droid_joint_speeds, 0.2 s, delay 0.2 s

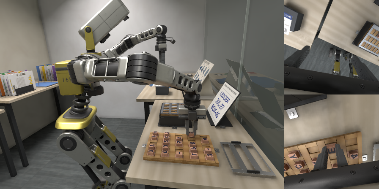R joints 97 40 -117 86 -83 67 -33, 497 -232 799, 0 0 -100, 97 -23 0, 21. L joints 125 51 -106 91 112 -102 40, 447 276 1067, 0 0 -100, 0 -100 0, 110. Torso joints 344. Base. Camera 274 -892 1183, 2 96 -28, 100 -3 -5

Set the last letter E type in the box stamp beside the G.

[0.25, -0.38, 0.06, -0.05, 0.26, 0.20, 0.26, 1.00, -0.01, 0.00, 0.00, 0.00, 0.00, 0.01, 0.00, 0.00, 0.002, 0.000, 0.000, 0.00]
